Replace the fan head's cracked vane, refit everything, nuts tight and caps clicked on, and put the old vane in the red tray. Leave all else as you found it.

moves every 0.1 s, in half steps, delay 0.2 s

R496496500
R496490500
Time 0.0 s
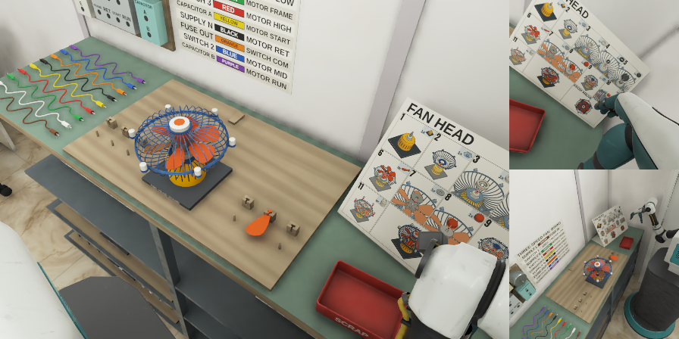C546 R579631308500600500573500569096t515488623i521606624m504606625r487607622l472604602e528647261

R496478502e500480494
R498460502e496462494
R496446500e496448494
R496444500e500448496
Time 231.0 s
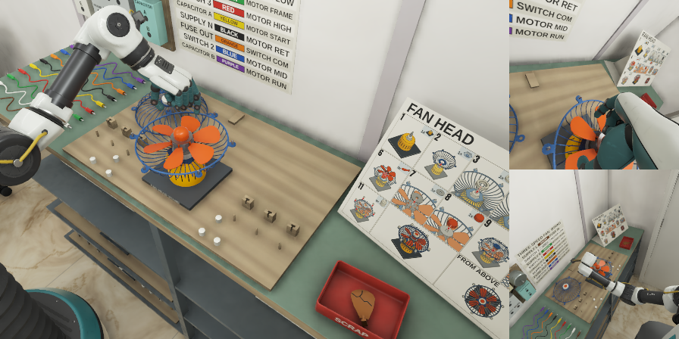C546 R456638433497600501600503500038t516512614i515585621m507544574r490541566l479539559e385623377

R483512554500464502500t500503499i500499501
R481512554502464502500t500507499i500495501m500500498r500500498l500500498
R481512554502464500500t500499500i500499498m500499500r500499500l500500501
R479516554502464498500t500498500r500500501l500500501
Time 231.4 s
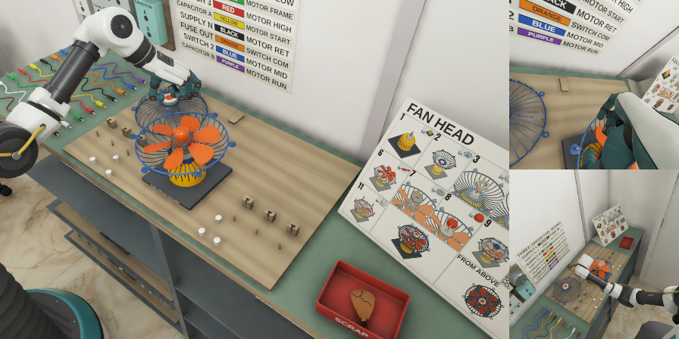C546 R453641445496600499596505527032t516515608i515580612m507544574r490541566l479539559e383621382

R477518556502464498500m500500501r500500501l500500501
R477520554502466500500
R477522556502464500500
R479524556502464498500
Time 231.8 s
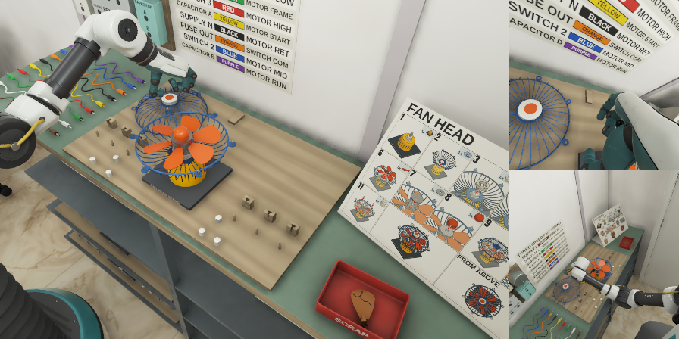C546 R449646457496600499585504552031t516515608i516579609m507543574r490540566l479539560e381619386

R477526554504466498500
R475528552504466498500
R475532548502464498500
R477534546502464496500
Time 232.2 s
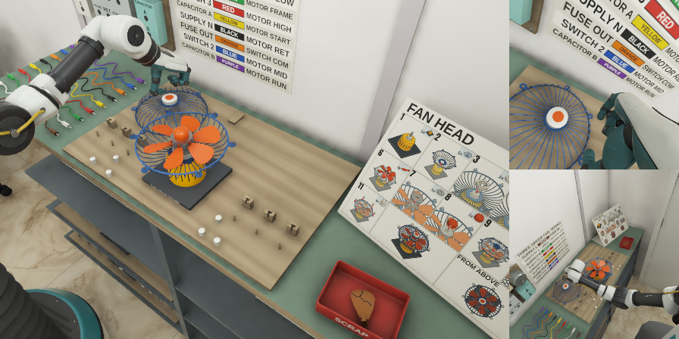C546 R444652469497600499569503573032t516515608i516579609m507544574r490540566l479539560e380616391

R479536538504468496500
R484534528504472498500
R490520512502484498500
hold
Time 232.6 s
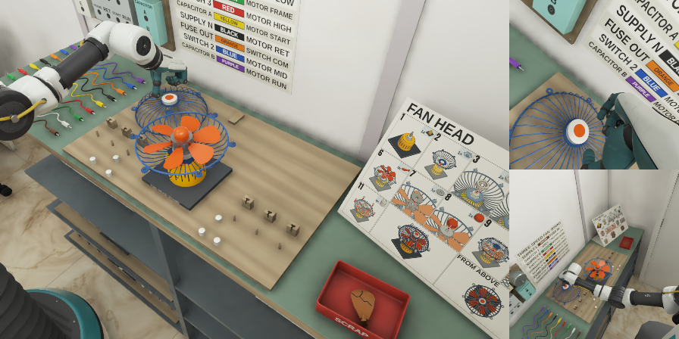C546 R440661479499600500548501588032t516515608i516579609m507544574r490540566l479539560e380611395

hold
hold
R496512500t500502500i500498500
R498528500t500507499i501493498m500500498r500500498l500500498
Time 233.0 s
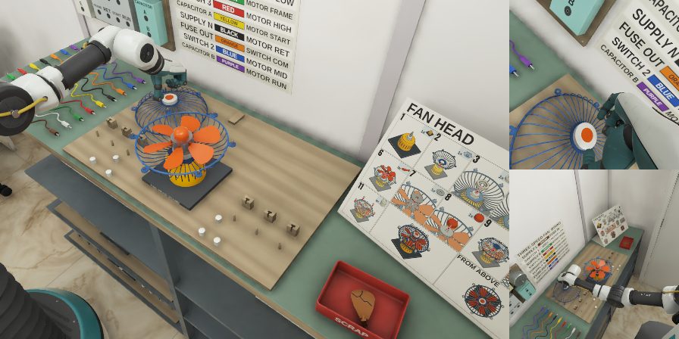C546 R440662480500600500544500590032t516515608i516579609m507544574r490540566l479539560e380610395

R498532500t500503500i500497500m500500499r500500499l501500500
R498526500t501507499i501493498m500500497r500500498l500500498
R496514498t501497499i500503500m500500501r500500501l500500501
Rl500500501
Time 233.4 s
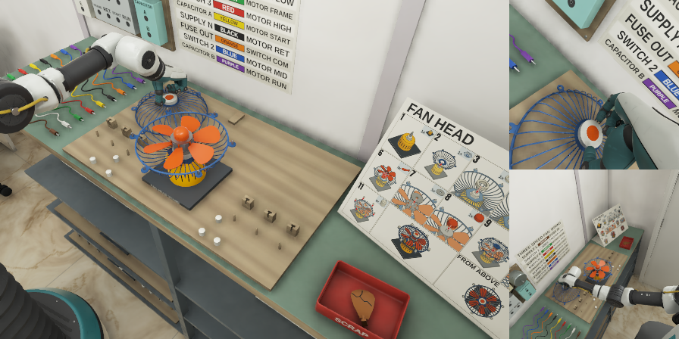C546 R440668480500600500544500590025t516519608i516575608m507544573r490540565l479539559e381609397

Ri499504500
Rt500504500i500501500
hold
hold
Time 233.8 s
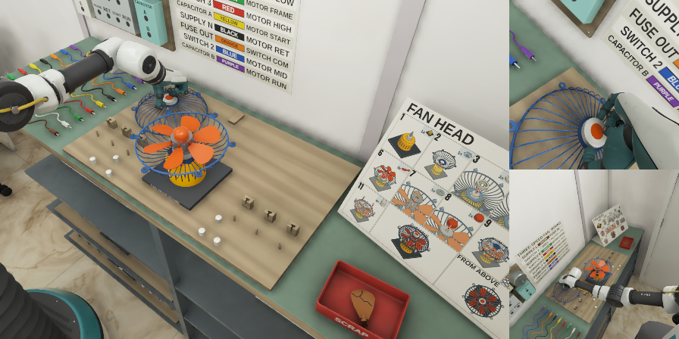C546 R440670480500600500544500590029t517517607i516577607m507544574r490540566l479539560e380609396

Rt500501500
Rt500503499i500494499m500500499r500500499l500500499
Rt500509497i501489497m500500497r500500497l500500497
Rt501513496i502486495l501500497
Rm500500497r500500497
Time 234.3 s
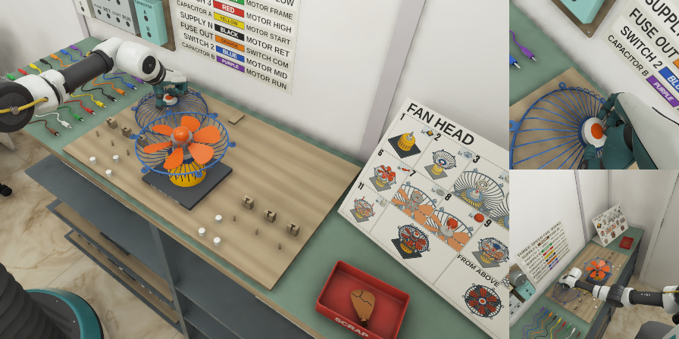C546 R440670480500600500544500590024t516521607i516576607m507544573r490540565l479539559e380609396

Rt501513496i502487496m500500497r500500497l501501497
Rm500500497
Rm500500497r500500497
Rm500500497r500500497l500500498
R498492500
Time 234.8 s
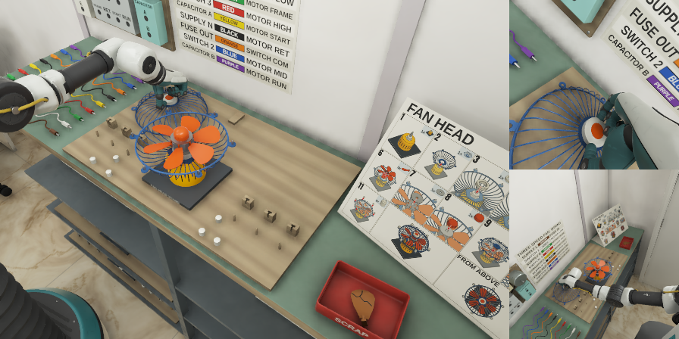C546 R440670480500600500544500590022t516522606i516575607m507544568r490540561l479540555e380609396

R498488500m500500497r500501498l500500498
R498486500
R496486498
R496484498m500501498r499501499l500501499
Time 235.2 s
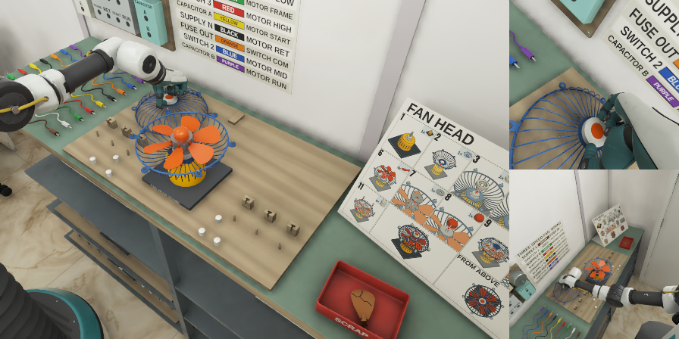C546 R440669480500600500544500590022t516522606i516575607m507544565r491541558l479540553e380609396

R496478498
R498462498
R498444496498502500500r500501499l500501499
R498422492496502500500
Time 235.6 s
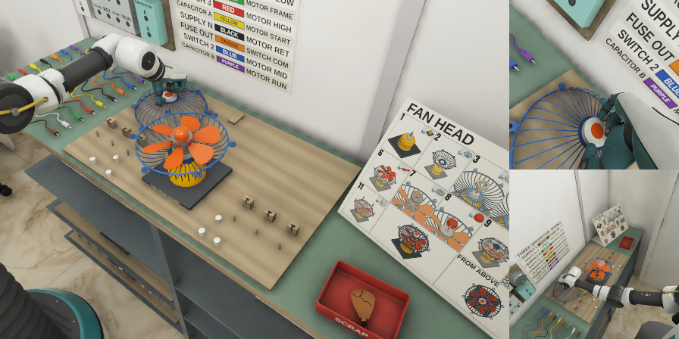C546 R440666480500600500544500590023t516522606i516575607m507545563r490542557l478541552e380610396

R496406488496504498500
R498398484496504498500
R498400478496504500500
R505404464498504500500
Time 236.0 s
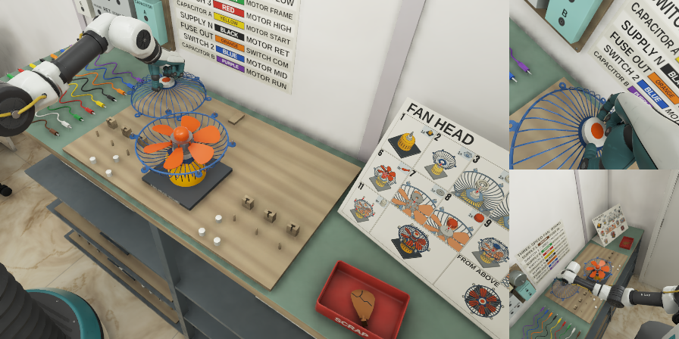C546 R440650478501600498546501589023t516522606i516575607m507545563r490542556l478542551e380611395

R507412450502504500500
R511432430504504500500
R515450414504504502500
R520470404
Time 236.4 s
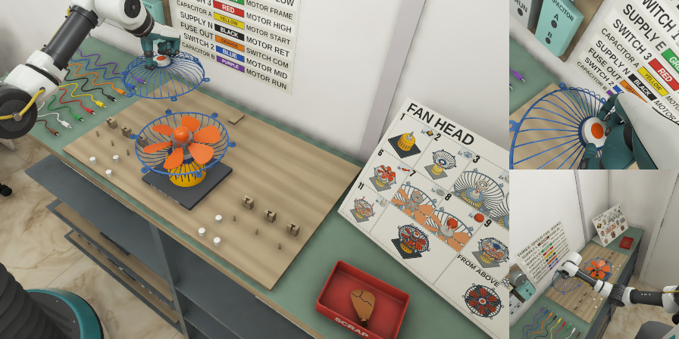C546 R441631470501600499549501587023t516522606i516575607m507545563r490542556l478542551e384613390

R524484402502502502500
R528496404500500502500
R532500405
R536506407498496500500
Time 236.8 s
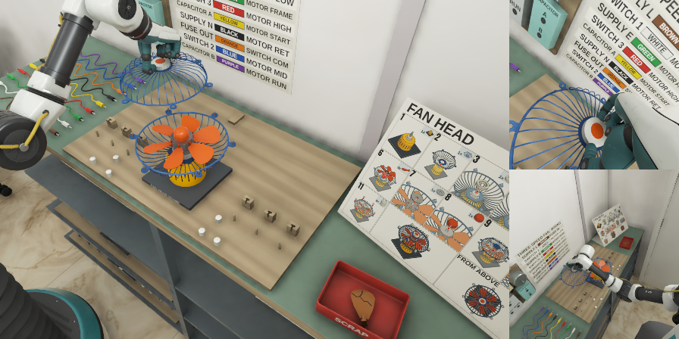C546 R446626450500600501551499586023t516522606i516575607m507545563r490542556l478542551e394620373

R538510407498494500500
R538516409498492500500
R534520413500492500500
R523524428500492502500
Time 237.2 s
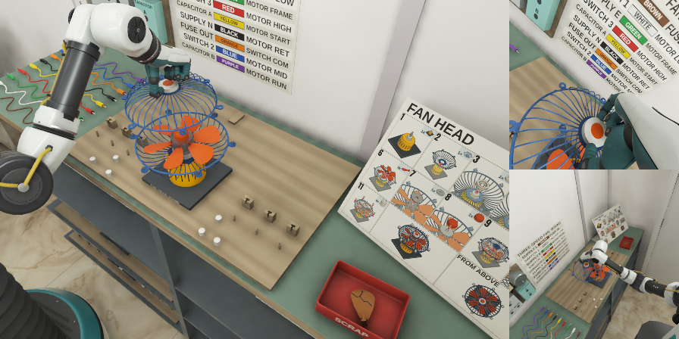C546 R455628430501600500548500588023t516522606i516575607m507545563r490542556l478542551e406618347

R513524448502494502500
R504514474
R500502492
hold
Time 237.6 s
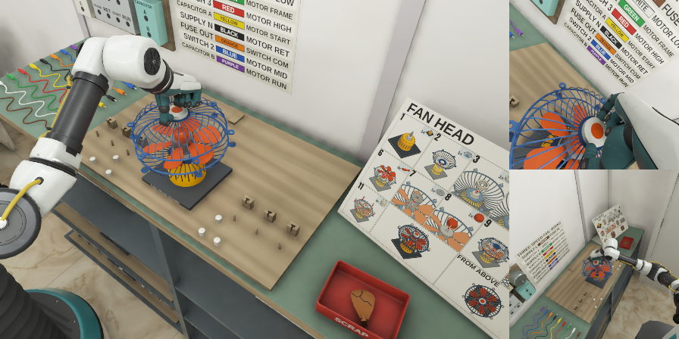C546 R460634416500600500543500590023t516522606i516575607m507545563r490542556l478542551e412610327

hold
hold
hold
hold
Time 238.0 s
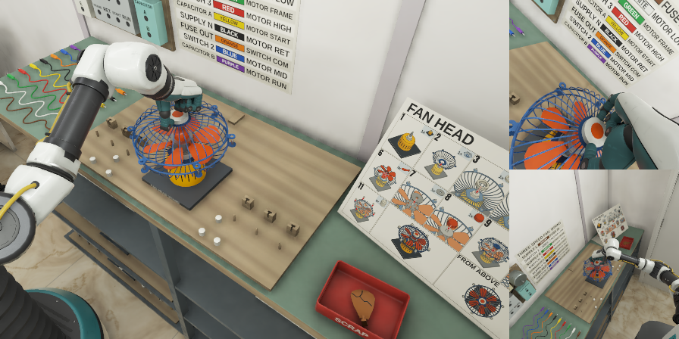C546 R460634416500600500543500590023t516522606i516575607m507545563r490542556l478542551e412610327

R498498500
hold
hold
hold
R498498500
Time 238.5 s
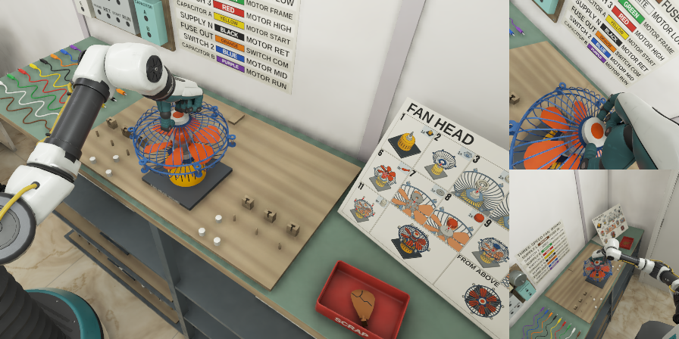C546 R460635416500600500543500590023t516522606i516575607m507545563r490542556l478542551e412610327

R498502498502498500500
R498506498
R496506498
R496508500
R498508500
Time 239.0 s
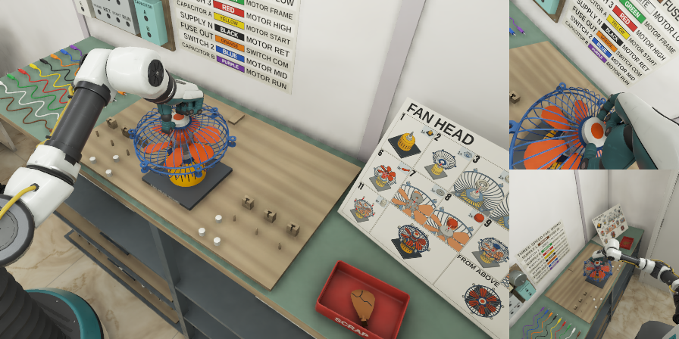C546 R460637415500600501543499590023t516522606i516575607m507545563r490542556l478542551e412610325

R498508500
R498506500
R498506500t500506498i501493498
Rt501500500i500499500
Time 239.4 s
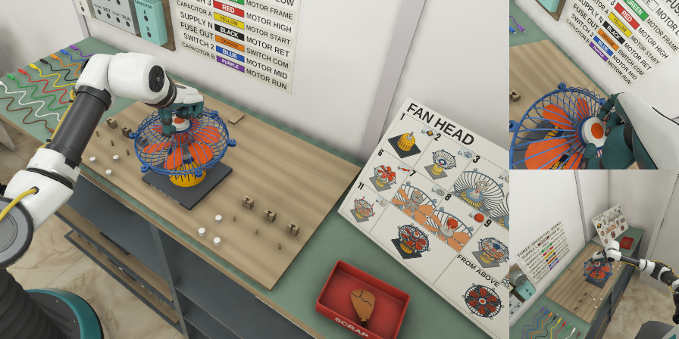C546 R460639415500600501543499590023t516522606i516575607m507545563r490542556l478542551e411611326

Rt500498500i500502500
R496496500t499497501i499504502
Rt499497500
Rt499498500
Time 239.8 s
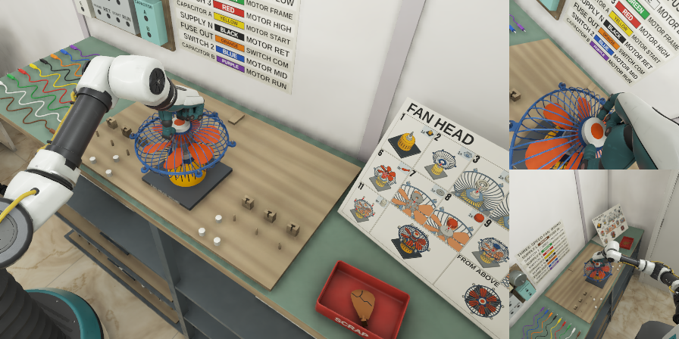C546 R460639415500600501543499590026t516520607i516577607m507545563r490542556l478542551e411611326

Rt500499500
hold
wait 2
R498482500i499502501
R496466502500498502500
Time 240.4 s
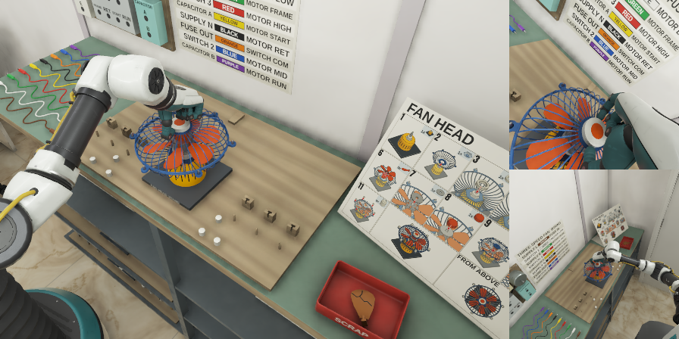C546 R460639415500600501543499590029t516518607i516578608m507545563r490542556l478542551e411611325

R484460508498488500500t500499500i500500498m500499502r500499502l500499501
R470466511496476498500t500498500i501499498m500499506r500499504l500498504
R462478513496472498500l500499503
R462486513498476500500i500499500m500500506r500499507l501499505
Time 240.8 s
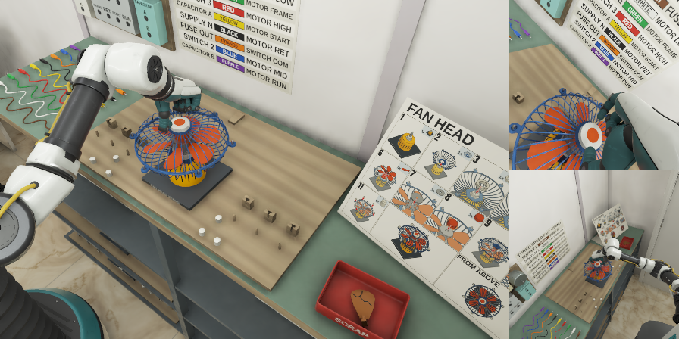C546 R457633416500600500534500594029t516517607i516579608m507544565r490541558l478541552e413609326

R474492510500486500500m500500506r500499505
Rr500499505l500500503
Rm500500503l500500502
Rl500500502
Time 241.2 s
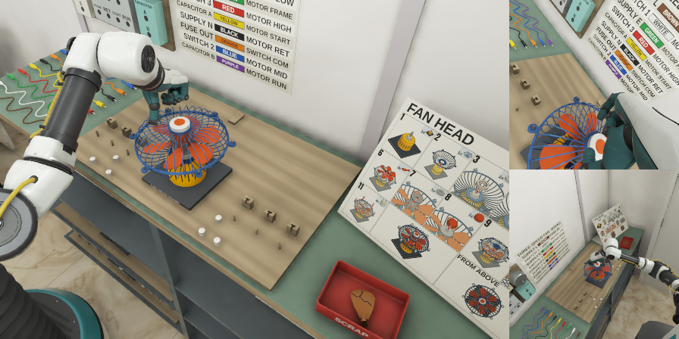C546 R452631418500600499523501597030t516516607i516578608m507544573r490540564l479540557e413609328

hold
Rt501498504i500503506m499500505
Rt503491512i502512514m499505523
Rt500482516i504521516m498528544l501499501
Rt497476512i505521510m499552544
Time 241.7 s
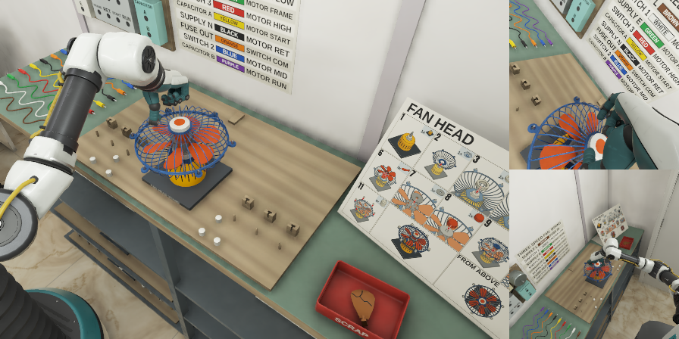C546 R452632418500600499524501597032t516515609i516580611m506543577r490540566l478540559e413609328

Rt499482505i505511504m500552529
Rt499490500i504504501m503535508
Rt500496499i503502499m502518500
hold
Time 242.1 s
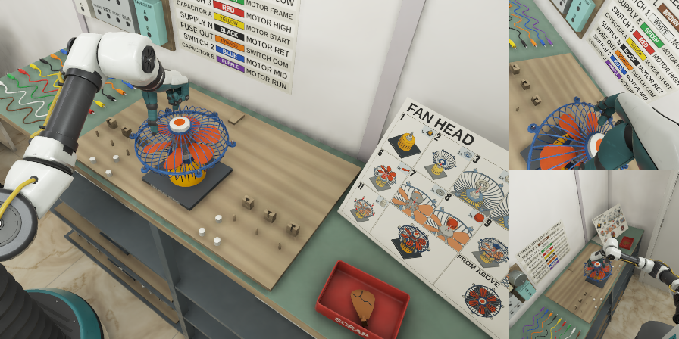C546 R452632418500600499524501597094t516490624i521604625m505594626r490540566l479539560e413609328

hold
hold
R480498506498490500500t500504501i501500500m500498500
R462502511496482502500t500517502i500491500m500488500
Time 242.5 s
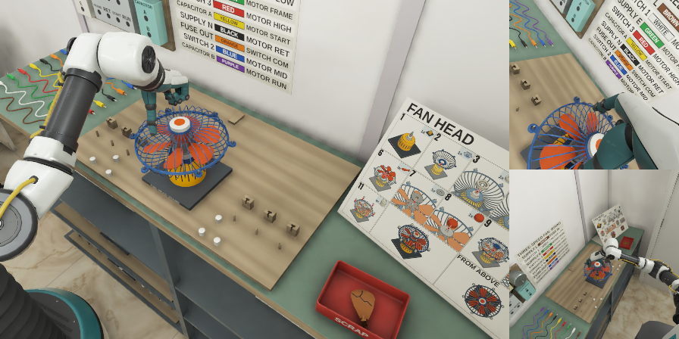C546 R452632418500600499524501597096t515488623i523601626m506606625r490540566l479539560e413609328

R452504515496478502500t500516501m500488500
R450506517498474502500t500513500i500493499m500488500
R450508515498474500500t500509499i500493499m500488500
R450510513498476500500t499513500i500490500m500488500
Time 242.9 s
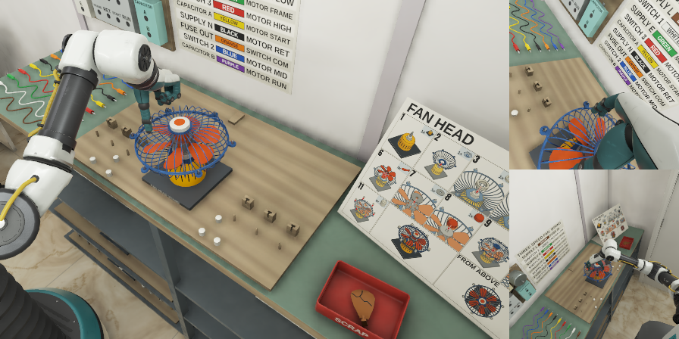C546 R444633420499600497510503599076t516503625i523592626m506595625r490540566l479539560e410613332

R450512511498476502500t499515500i500489500m500488500
R452516509498474502500t500512500i500489500m500488500
R452518509498474502500t500509500i500489500m500488500
R452518509498474502500t500508500i500488500m500488500
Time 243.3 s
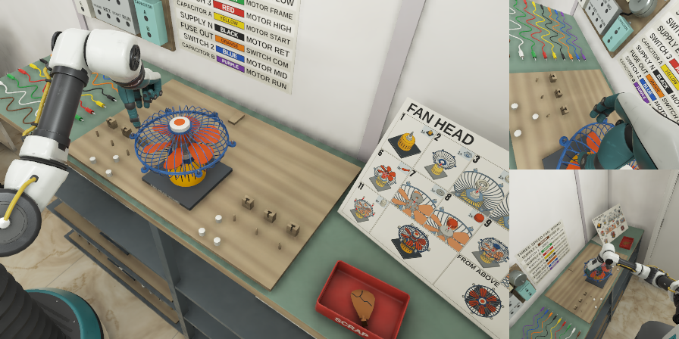C546 R434636423499600495492505600049t515517624i523581626m506581625r490540566l479539560e406618336

R454520509500476502500t500501500i500498500m500499500
R454522507500476502500t501510498i500494499m500495499r500501498l500501498
R454524505500474502500t500501499i500497499m500498499r500501500l500501500
R454526505500474502500t501510497i500492498m500492498r500500499l500500499
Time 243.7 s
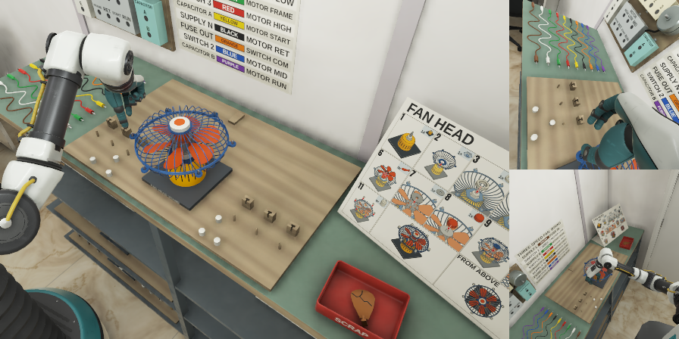C546 R424641425499600495473505596032t515525624i523572626m506571625r490540566l479539560e401623340

R456530503500476500500t500498501i500498500m500498500r500500501l500499501
R458530503502476500500t500505500i500498500m500498500r500500499l500499500
R458530503502474502500t499494502i500503501m500502501r500500501l500500501
R460532503502474502500t500506499i500497500m500497500r500500499l500500499
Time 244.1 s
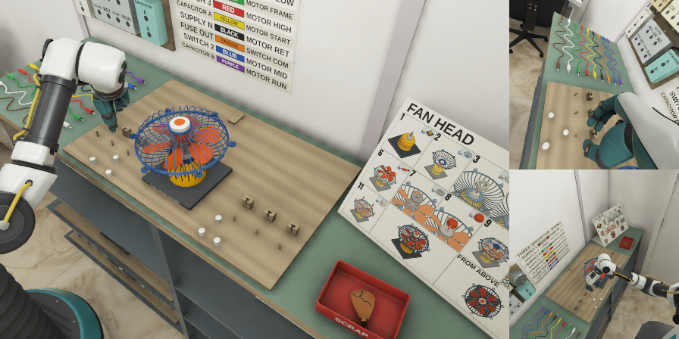C546 R415648426500600495455505589020t515530623i523566625m506565624r490540565l479539559e394629343

R460536503502476500500t500496501i500501501m500501501r500500501l500500501
R462536501502476500500
R462538499502476500500l500500501
R464538499504474500500
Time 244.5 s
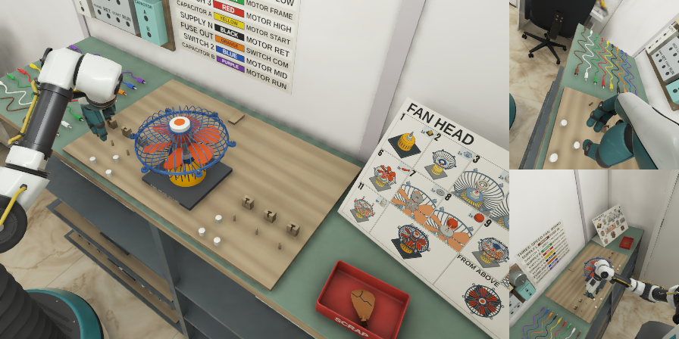C546 R407655427500600496439503579020t515530624i523566625m506565625r490540565l479539559e387633346

R468540501504474500500
R472538502502476500500
R476534500502480500500
R482526500502484500500
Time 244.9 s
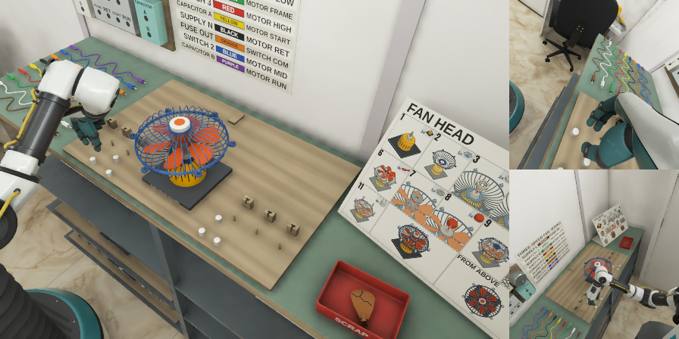C546 R400664427500600499425501566024t515527625i523567626m506566625r490540566l478539560e381636349

R490514498
R496502500
hold
hold
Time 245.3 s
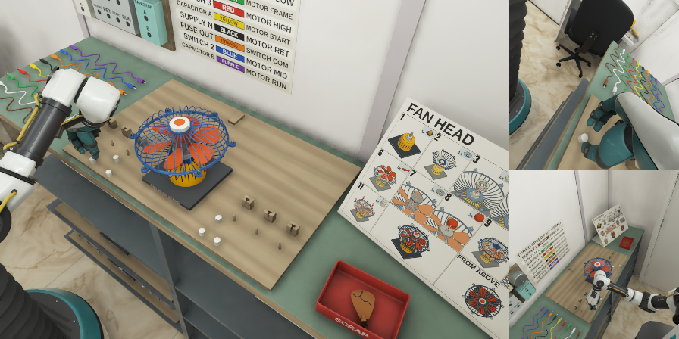C546 R397670427500600500419500559024t515527625i523567626m506566625r490540566l478539560e378637350

R498510500t500502500i500498500m500499500
R498522500t500506499i500496499m500497499r500500499l500500499
R498526500502498500500t500501500i500499500m500499500r499500500
R498522500t500501500i500499500m500499500
R498512500t500499500r500500501l501500500
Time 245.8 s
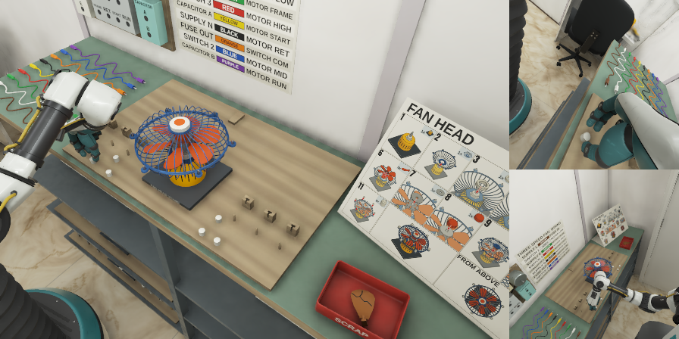C546 R397673427500600500419500559019t515530624i523564625m506565625r490540566l478539560e377638350

hold
hold
R496498500t500504500i500494500m500495500
hold
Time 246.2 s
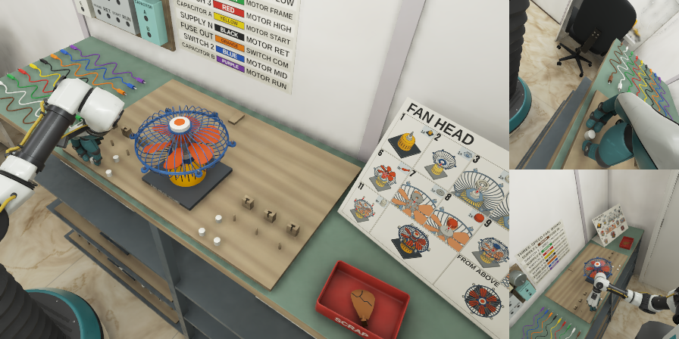C546 R397676427500600500419500558020t515530624i523564626m506565625r490540566l479539559e377638350

Rt500504500i500494500m500495500
Rt500504500i500494500m500495500
Ri500494500m500495500
Rt500499500i500493500m500495500
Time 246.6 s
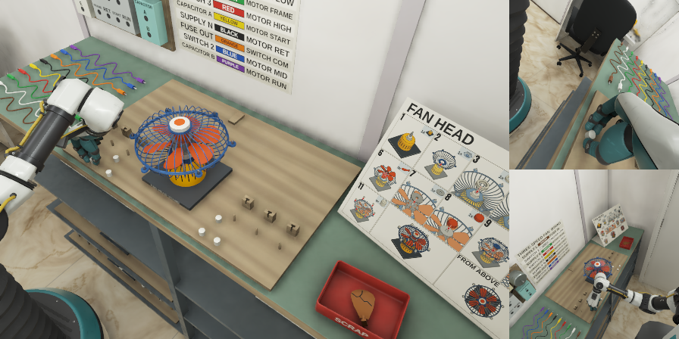C546 R397676427500600500419500558009t515534624i524557626m506559625r490540566l479539559e377638350

Rt500503499i500498499m500499499
Rt501508497i499497498m500498498r500500498l500500499
Rt501514496i499497497m500497497r500500497l500500497
Ri499497497m500496498l501500497
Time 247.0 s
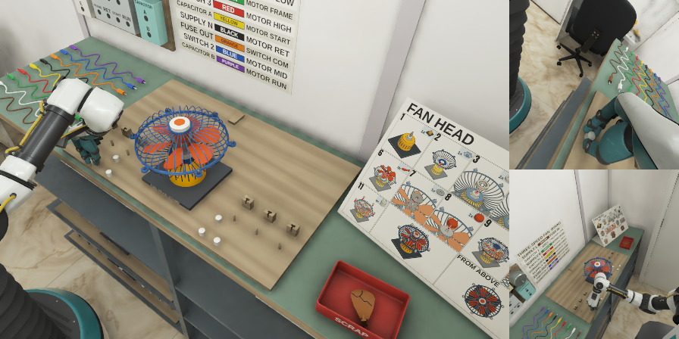C546 R397676427500600500419500558007t515534624i524554627m506557625r490540566l479539559e377638350

Rt501510497i499496498m499495498r500500497
Ri499494498r500500497l501501497
Rt500508498
Rm500494498r500500497
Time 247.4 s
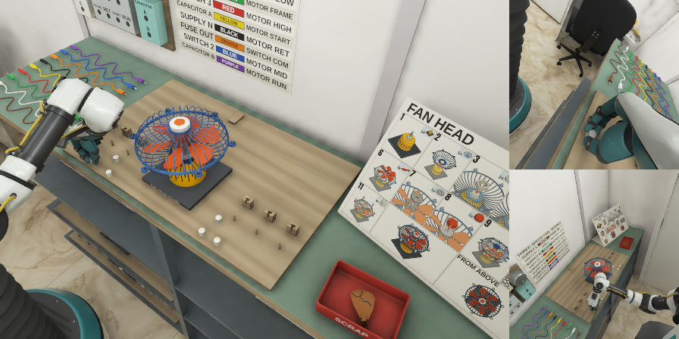C546 R397676427500600500419500558005t516536624i524555626m506557625r490540563l479539556e377638350

Rt500509497r500500497l500500498
R498494500t501510497i498495498l500500498
R502478498t501511497r500501497
R506458494500498500500l500501499
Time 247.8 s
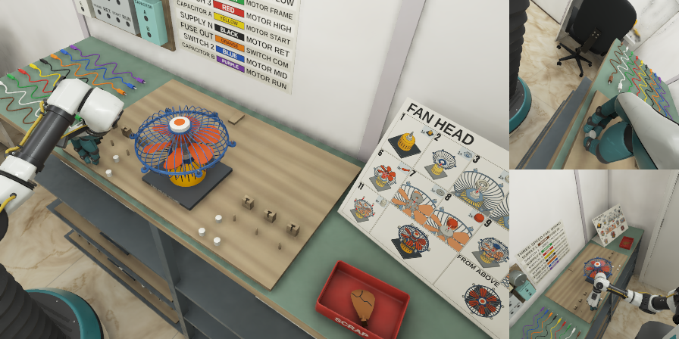C546 R397676427500600500419500558004t515536624i524554625m506557625r490540559l479540553e377638350

R520444484500494500500l500501499
R536436473500488500500
R551432463500486502500r499501499l500501499
R557432455498486502500
